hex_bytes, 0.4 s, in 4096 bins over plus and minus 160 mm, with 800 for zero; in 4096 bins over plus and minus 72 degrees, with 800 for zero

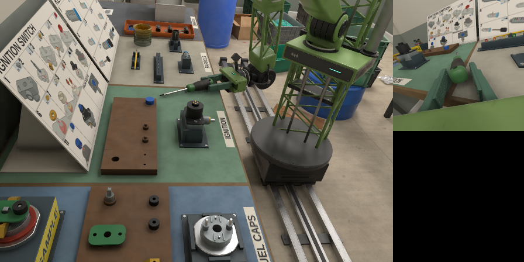R 89 543 1013, -89 2 -46, -46 0 89, 46. Base. Camera 559, 6 59 80, 99 -11 0

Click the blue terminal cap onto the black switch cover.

9617EC7EA7E37E97EC8DD800800800
